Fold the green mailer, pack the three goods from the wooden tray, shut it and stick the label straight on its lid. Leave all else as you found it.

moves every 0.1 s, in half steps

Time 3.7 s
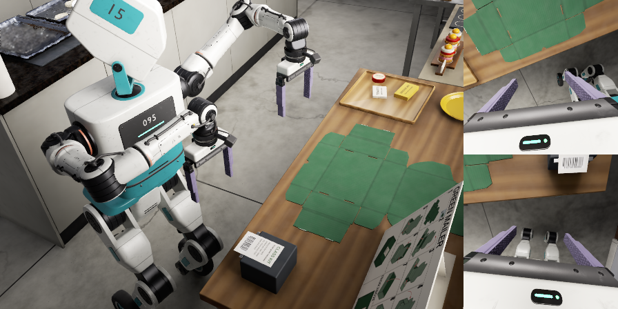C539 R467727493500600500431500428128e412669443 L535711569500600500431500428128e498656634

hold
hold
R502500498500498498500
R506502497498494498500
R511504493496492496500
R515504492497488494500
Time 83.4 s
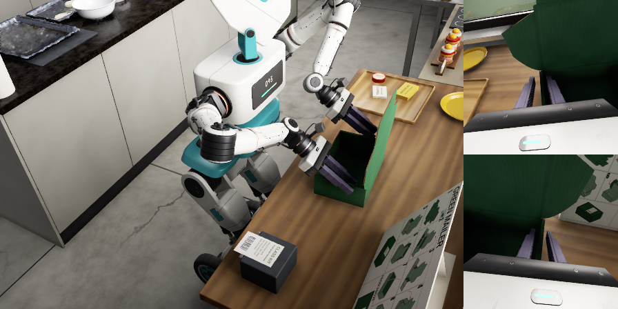C539 R571741501572560464455501411030e476672475 L600732556573557463454500411040e581645629

R463436506510512503500 L490400541500500500540e467452599
R469452493519520506500 L510422557500500500520e484476613
R470470483529526509500 L529442571500498502500e517516625
R470478477533530512500 L544466581500494504500e537552623
R469482474535532512500 L551488584499488508500e534566610
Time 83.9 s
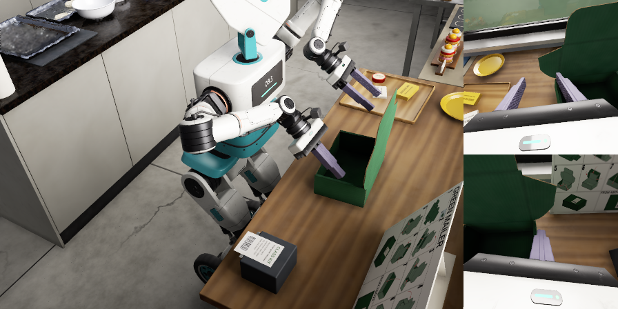C539 R562728499560572465438514423000e464665477 L604712573572559463455499411082e581644662

R469484474537534512500 L553510582498476518500e525562589
R469486474537534512500 L556526580495468526500e523568569
R469486474535534512500 L558542579495464528500e520566558
R469484474535534512500 L558552581495462530500
R469484474537532512500 L556554580495460532500
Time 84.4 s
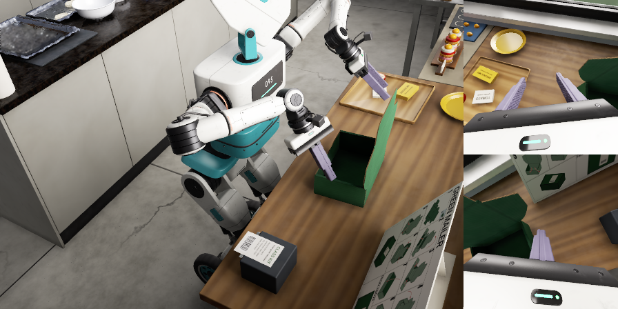C539 R553723492541588477415528455000e457666476 L619720595564574480484488402082e587663683

R469484474537532512500 L556556578495460532500
R471484475535534512500 L556556578495462530500e504560537
R471484473535534512500 L556556578495462530500
R469484472535532512500 L556548580495460532500
R469486474535532512500 L556538578495460532500e500538516
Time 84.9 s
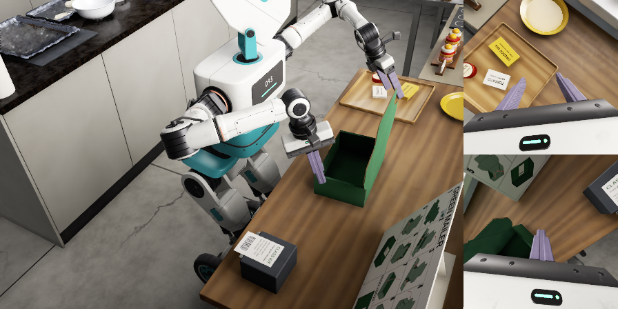C539 R545719484527596499404527495000e453669475 L635735618543590496526483405082e587677693

R469486474535534512500 L556528578495462530500
R469484472535534512500 L556518578495462530500
R469484472535532512500 L556510578495462530500
R471484475535532512500e496502500 L556510576495462530500
R472486477533530512500 L553510570495466528500
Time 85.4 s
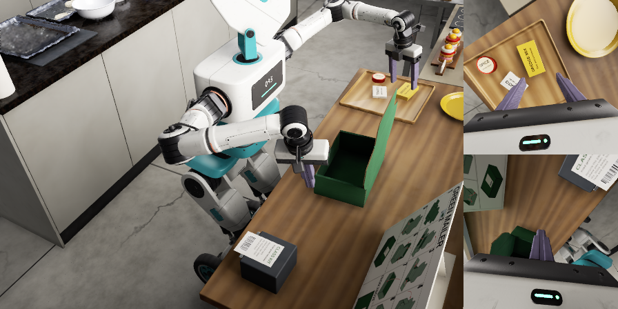C539 R536714477520595525406511533000e451671475 L650741639514599501562492422082e589681692

R476486479527526509500 L545508563497470524500
R483492486519518506500 L532504544498478516500
R491496493510510503500 L518502524499488506500
R496498498504504502500 L509502511
hold
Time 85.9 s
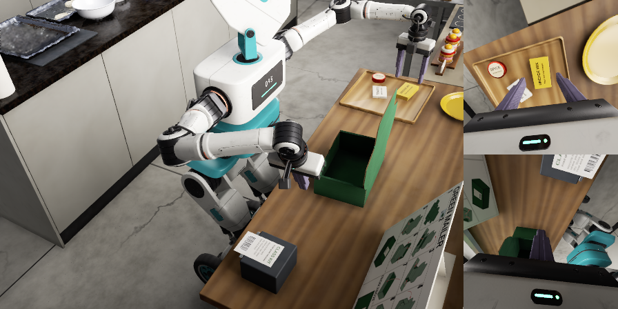C539 R532712474520590537412500547000e451672474 L658742650500600500575500434082e592681686

L502500500500500500500
R500502500
hold
hold
hold
L500498500
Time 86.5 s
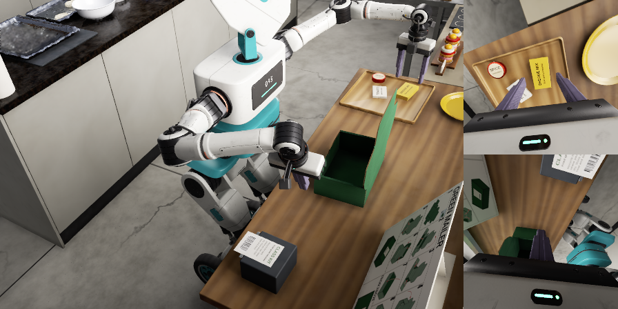C539 R532712474520591537412500547000e451672474 L658742650500600500575500434082e593681686

hold
hold
hold
L500516498500500500497
L500532496
L500546498
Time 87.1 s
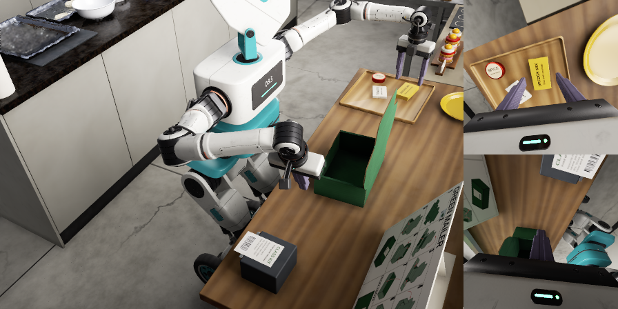C539 R532712474520591537412500547000e451672474 L658745649500600500575500434079e593682686

L500554498500500500497e502512502
L500550498e502508500
L498540498500500500497
L500524500
L500510502500498500497
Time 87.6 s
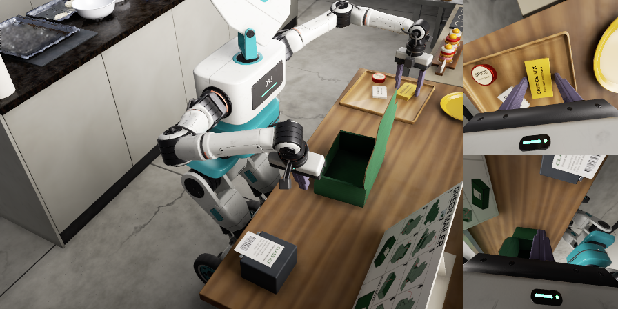C539 R532712474520591537412500547000e451672474 L658757649500600500575500434073e593685687

L500504500
L500502500500500500497
hold
L500498500500500500497
hold
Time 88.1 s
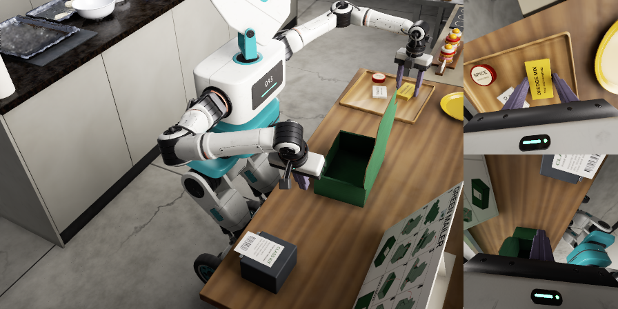C539 R532712474520591537412500547000e451672474 L658757649499600500576501434064e593685687

L500500500500500500497
L500500500
L500500500500500500497
hold
L500500500500500500497
hold
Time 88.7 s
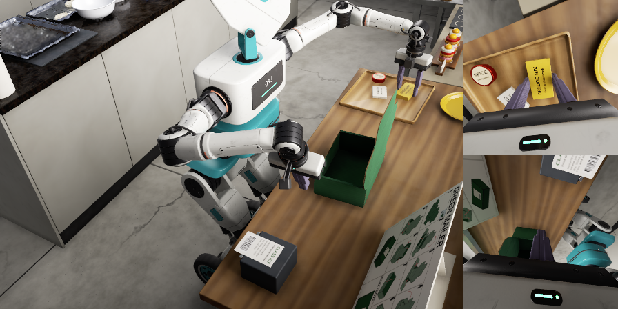C539 R532712474520591537412500547000e451672474 L658757649499600500576501434057e593685687

L500498500500500500497
L500486500
L500470500
L500454500
L500448500
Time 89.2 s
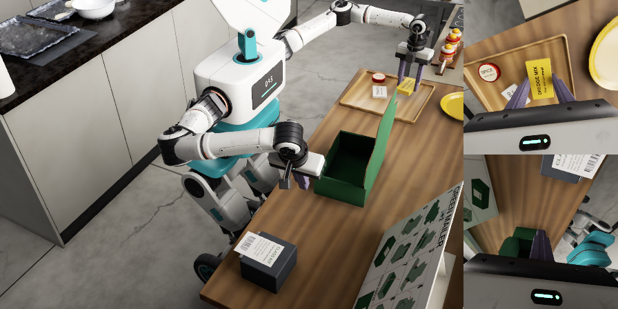C539 R532712474520591537412500547000e451672474 L658750649500600500576500434057e593683687

L500462500
L500482500
hold
hold
hold
L495492493500504500500
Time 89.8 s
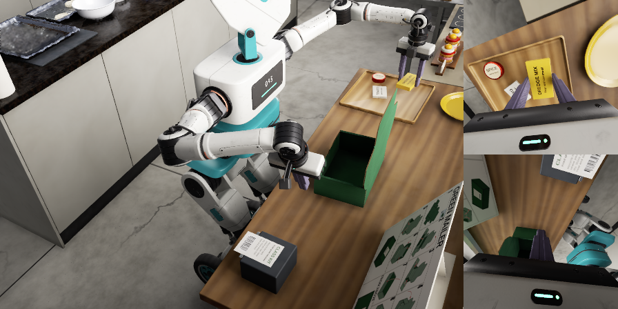C539 R532712474520591537412500547000e451672474 L658746649500600500576500434057e593682686

L486484482500506500500
L472480465500512500500
L457482449500518500500
L446486438500522500500e494486503
L439488431500526500500
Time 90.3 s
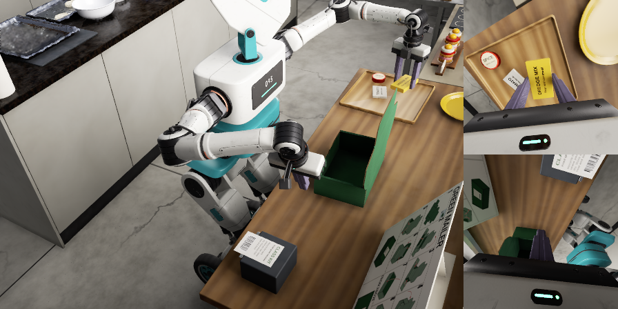C539 R532712474520591537412500547000e451672474 L649742638500600500566500425057e592680687

L435488427500528500500
L438490425498526502500
L437490427498526502500
L437490427500528502500e507480475
L437490427500528502500e510476465
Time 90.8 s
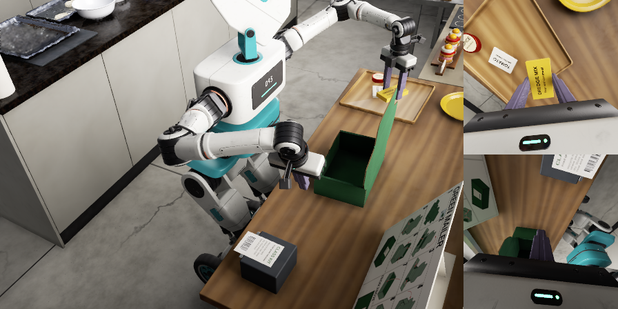C539 R532712474520591537412500547000e451672474 L631739618500600500544500410057e593676682

L436490425500526502500e510478465
L435492427498526500500e510478461
L437490427498526500500e509478455
L437490427500526502500e510478449
L437490427500528502500e510480443
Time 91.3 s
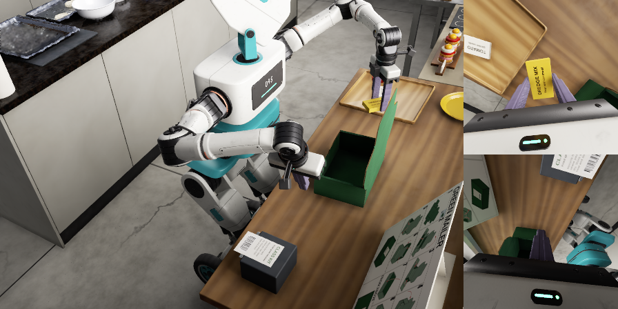C539 R532712474520591537412500547000e451673474 L613736597500600501519501402057e596669670

L438490425498528502500e506478440
L440492425498526500500
L446492422500526500500
L453496416500526502500
L459498413498526502500
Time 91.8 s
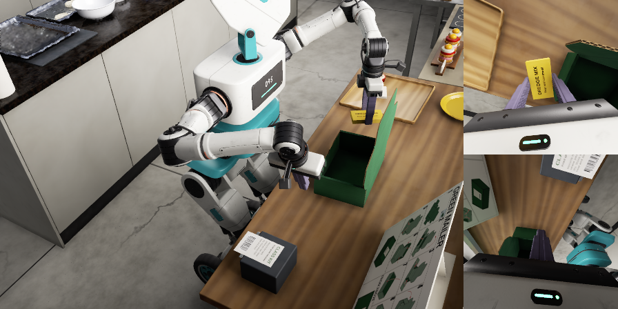C539 R532712474520591537412500547000e451673474 L597734575500600501493501400057e597664650

L463500412498526500500e493492415
L465498410498528500500e488492410
L465500410500528500500e484500410
L465500410500526500500e479508411
L465502412498526500500e475510415
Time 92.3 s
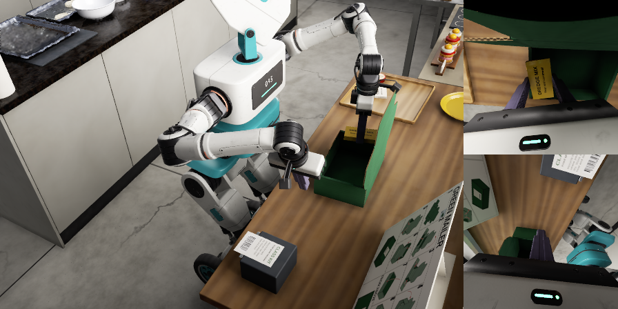C539 R532712474520591537412500547000e451672474 L587734550500600501468501405057e594664624

L469506418498524500500e472512425
L473518431498520500500e475516435
L483538454498514500500
L491556475498508500500
L497566490
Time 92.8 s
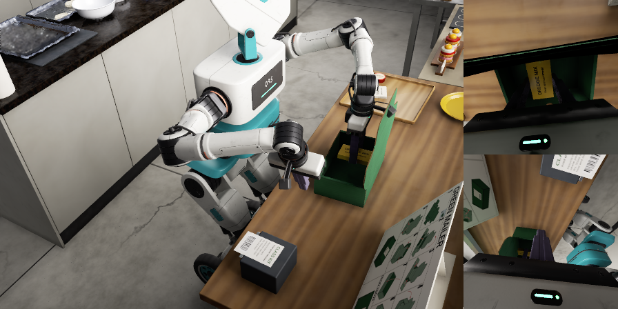C539 R532712474520591537412500547000e451672474 L581742534499600501452500412057e589670608

L500566498
L500556500
L500542500
L500530500
L500520500
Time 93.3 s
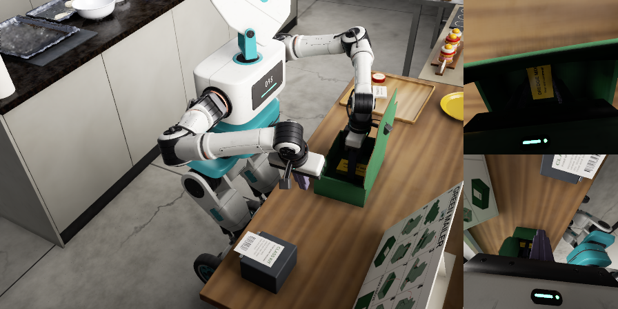C539 R532712474520591537412500547000e451673474 L581756534500600500452500412057e591677607

L502510500
hold
L500500500
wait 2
L500500500500500500512
hold
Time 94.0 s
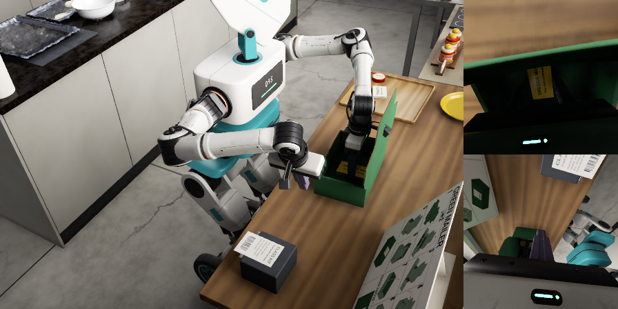C539 R532712474520591537412500547000e451673474 L581758534500600500452500412058e591677607

hold
hold
L500492500
L500478500
L500454500
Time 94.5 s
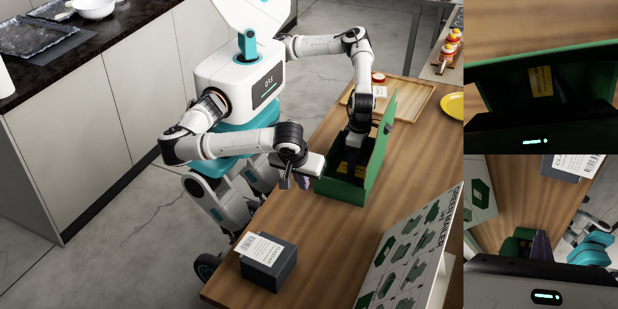C539 R532712474520591537412500547000e451673474 L581754534500600500452500412069e591676607

L500430500
L501420506500498500511e489458509
L505420513500496500500
L511436529500492500500
L519460550500484500500
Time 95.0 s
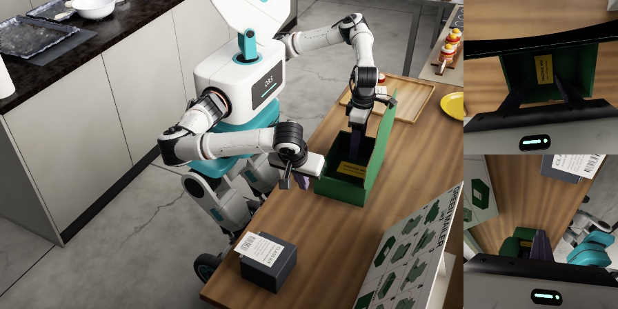C539 R532712474520591537412500547000e451672474 L583735539500600500457500410080e589667612

L529482569502478500500
L533498584502474500500
L535504590500472500500e525490589
L534506592500472500500e518492590
L535506590502472500500e515498588
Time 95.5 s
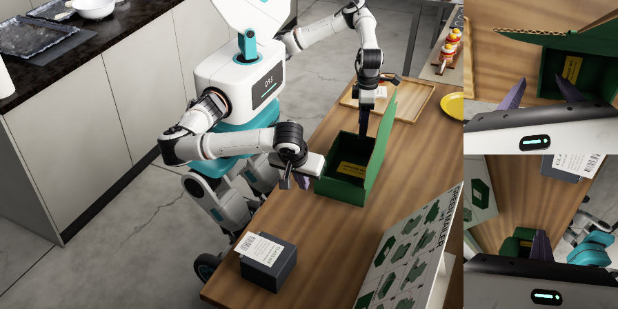C539 R532712474520591537412500547000e451673474 L592735563500600499481500402080e596663635

L537506590502472500500e511504588
L537506590502472500500e506508589
L534506592502472502500e501510589
L535506590502472502500
L537506590502472500500
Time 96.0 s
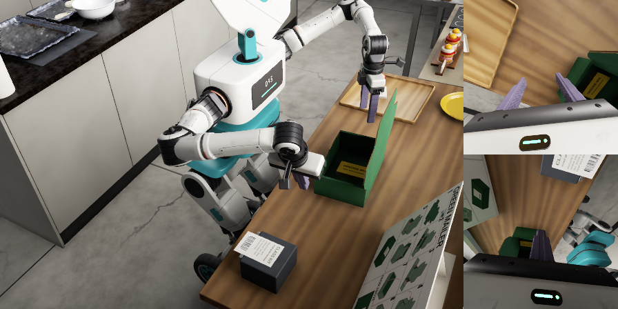C539 R532712474520591537412500547000e451672474 L602736588499600500509500400080e597666660

L536506592502472498500
L535504590500472500500
L535504590502472500500e478524578
L535506590502472500500e474526572
L537506590502472500500e472532569
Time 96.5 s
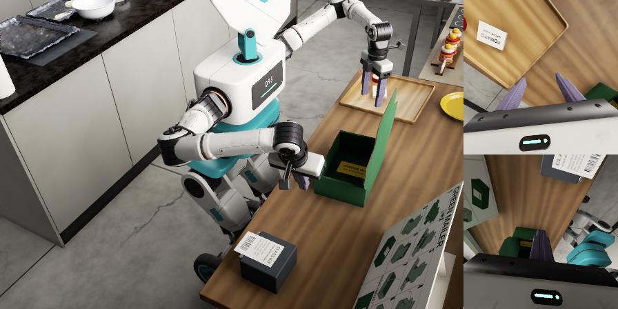C539 R532712474520591537412500547000e451673474 L612738613500600499535499406080e592674684

L536506592502472500500
L537504590502472498500
L535506590502472500500
L535506590502472500500
L537504590502472500500
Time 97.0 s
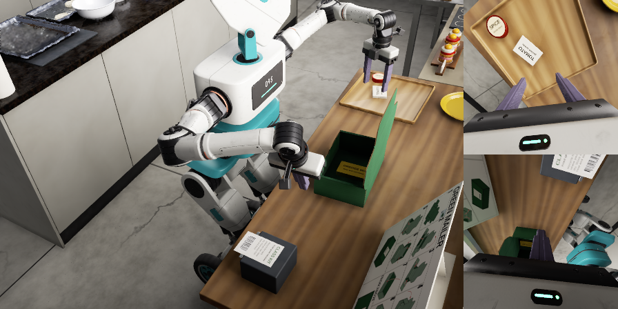C539 R532712474520591537412500547000e451673474 L622739639499600500559500420080e583686700

L537504590502472498500
L535506590502472498500
L535506590500472500500
L537506590500472500500
L535506588502472498500
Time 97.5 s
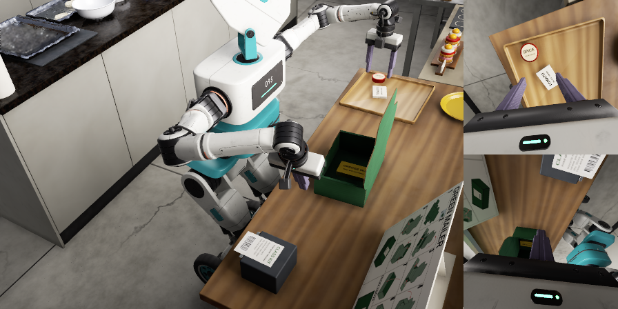C539 R532712474520591537412500547000e451673474 L631741664499600499579500439080e576696708

L533504584502474498500
L529504571502478500500
L521502551502484500500
L511502527502492498500
L505500511
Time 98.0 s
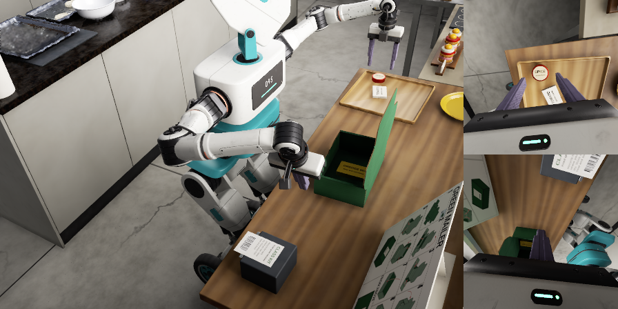C539 R532712474520591537412500547000e451673474 L637742678500600500588500452080e573698710

hold
hold
hold
hold
L498516498500500500497
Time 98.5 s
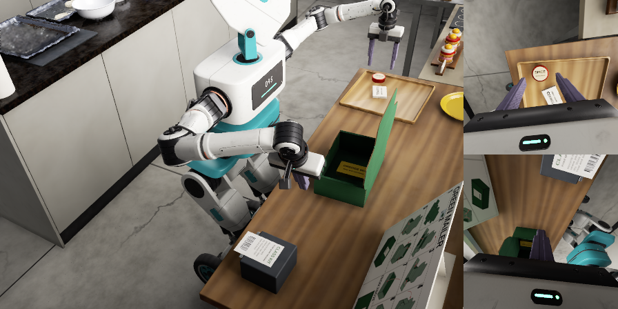C539 R532712474520591537412500547000e451673474 L637742678500600500587500451080e573698710

L498532498
L498546498
L498554498
L498550500
L500538500500500500497
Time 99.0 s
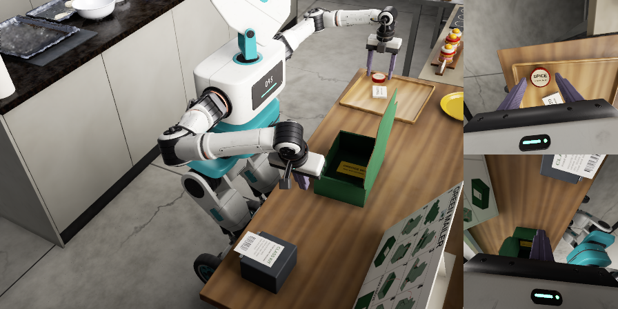C539 R532712474520591537412500547000e451673474 L637755678500600500587500452074e571701712

L500524500
L500512500500500500497
hold
L500500500500500500497
hold
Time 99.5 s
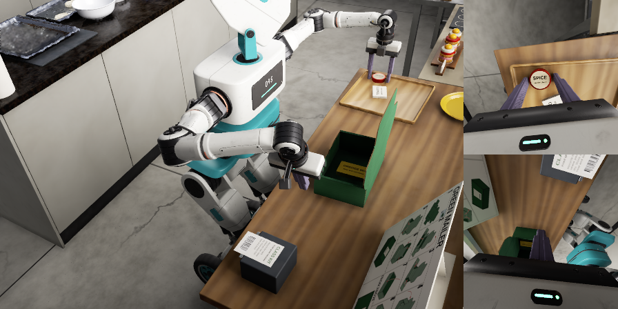C539 R532712474520591537412500547000e451673474 L637757678500600500587500452068e571701712

L500500500500500500497
hold
L500500500500500500497
hold
L500500500500500500497
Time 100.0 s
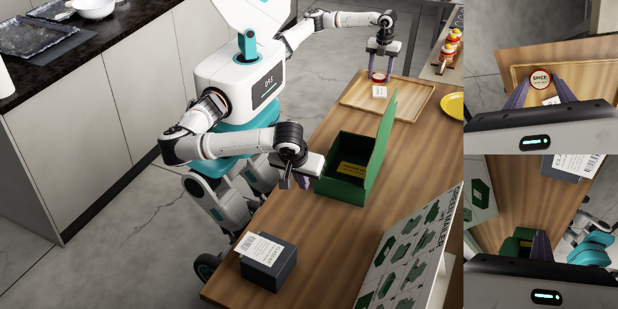C539 R532712474520591537412500547000e451673474 L637757678500600500587500452059e571701712

hold
L500500500500500500497
hold
L500500500500500500497
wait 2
L500498500500500500497
L500486500
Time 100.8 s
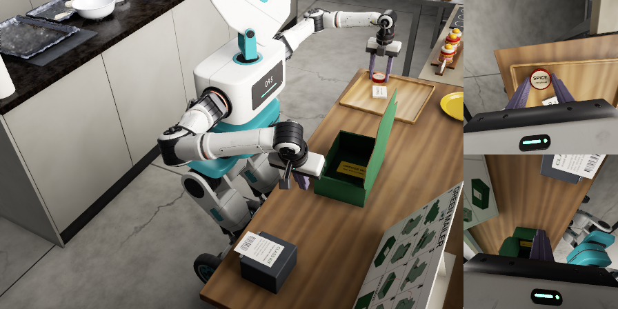C539 R532712474520591537412500547000e451673474 L636757678500600500587501452055e571701712

L500470500
L500456500
L500450500
L500462498
L500482498
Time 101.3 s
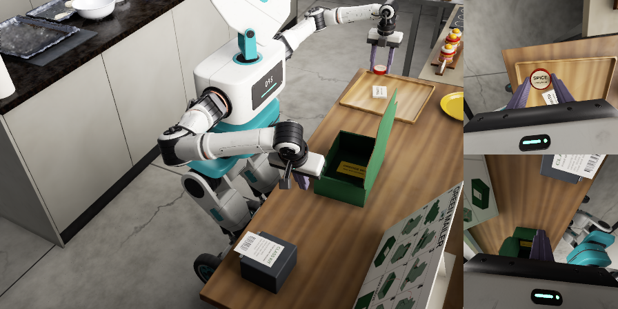C539 R532712474520591537412500547000e451673474 L637747678500600500587500451055e572699711

L500494500
hold
hold
hold
L497494492
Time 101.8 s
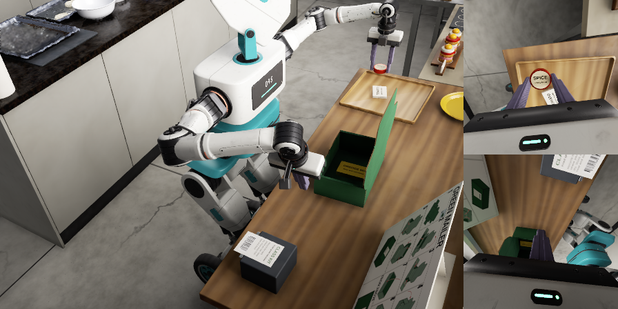C539 R532712474520591537412500547000e451673474 L636746678500600500588500452055e573699711

L492486481
L482482460
L474484439
L468488422
L465492414
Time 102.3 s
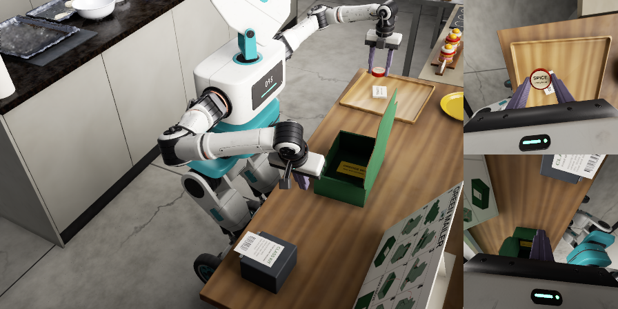C539 R532712474520591537412500547000e451673474 L630742662500600501587500451055e575697709

L463494410
L461494409e520470478
L461494411e525466475
L463492410e528462469
L463494410e530462463
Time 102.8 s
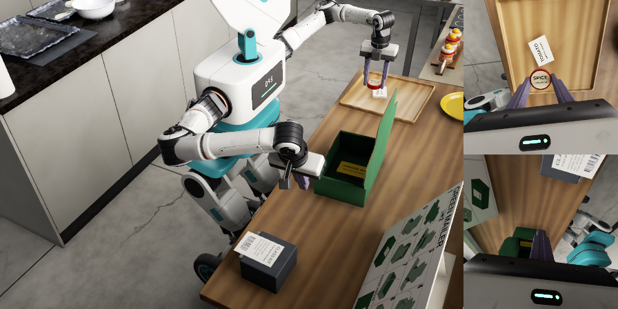C539 R532712474520591537412500547000e451673474 L620740637500600501587501452055e582688702

L463492410e531460457
L461494409e531460451
L463494410e530460447
L463492410e529460441
L463492412e527462433
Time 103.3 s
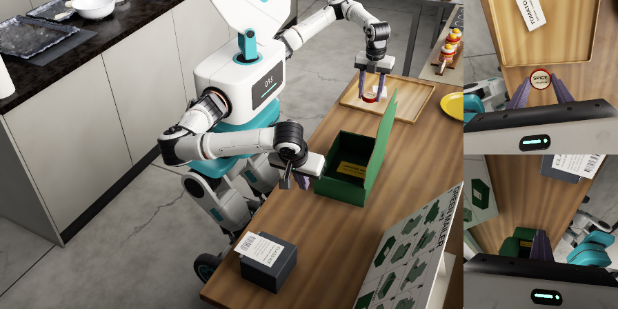C539 R532712474520591537412500547000e451673474 L609738612500600501588501452055e591676686

L461494411e524464430
L463494410e520464426
L463492410
L463494410498498500500
L463494410
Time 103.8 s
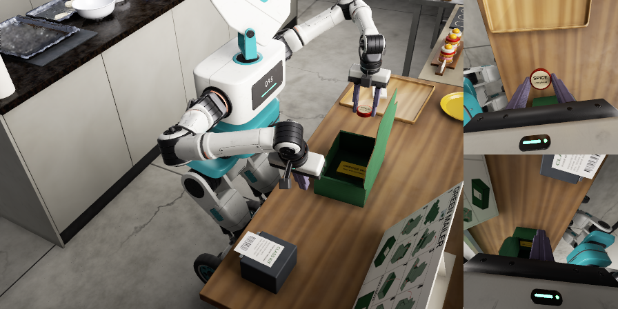C539 R532712474520591537412500547000e451672474 L599737587500600501588501452055e597667664

L461492409
L463494412e497478415
L463494412e491480415
L463494412e487486414
L463496414
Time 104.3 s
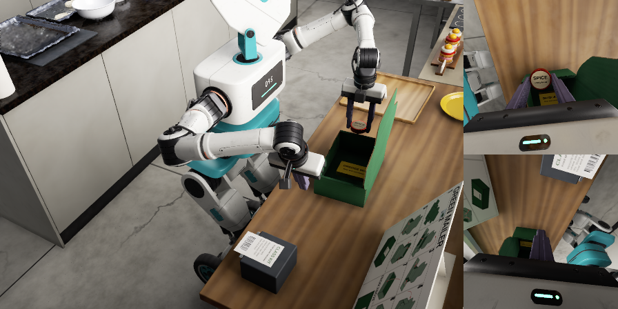C539 R532712474520591537412500547000e451672474 L588735562500600501588501452055e596662638

L470508424
L476524441
L486546466
L494562485
L498566496
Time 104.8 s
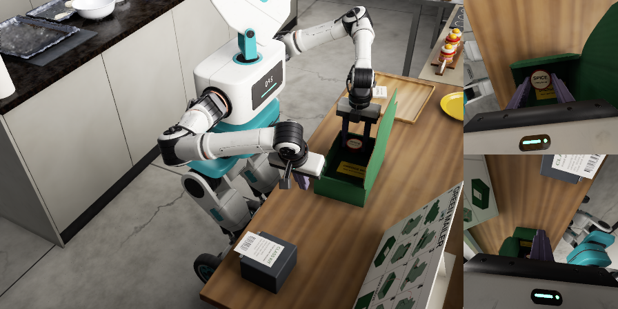C539 R532712474520591537412500547000e451672474 L583746551500600501588500452055e594666624

L500562498
L500550500e506516497
L500536502e504510498
L500522500e504510500
L502516500e502506500
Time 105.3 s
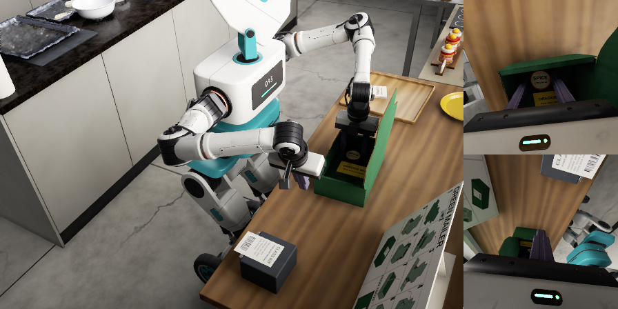C539 R532712474520591537412500547000e451672474 L583757551500600500588500452055e596671622

hold
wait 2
L500500500
L500500500500500500512
hold
hold
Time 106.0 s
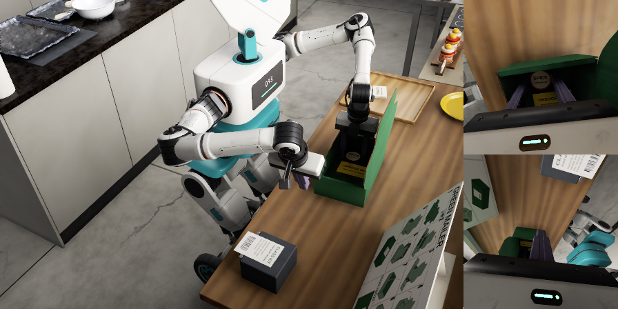C539 R532712474520591537412500547000e451672474 L583758551500600500588500452066e596671622

hold
L500498500
L500486500
L500468500
L500442500
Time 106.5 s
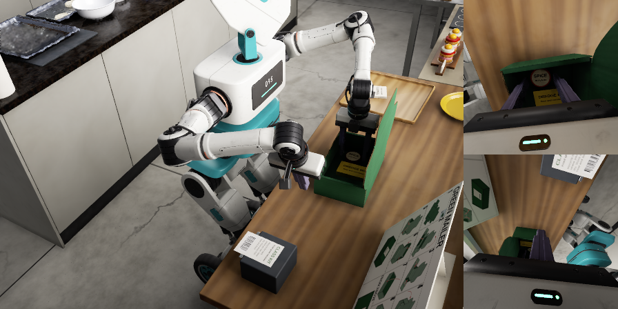C539 R532712474520591537412500547000e451672474 L583753551500600500588500452067e596669623

L502424500500500500512
L503418506
L506426517
L518450538500498500500
L528474559500496500500e507486561
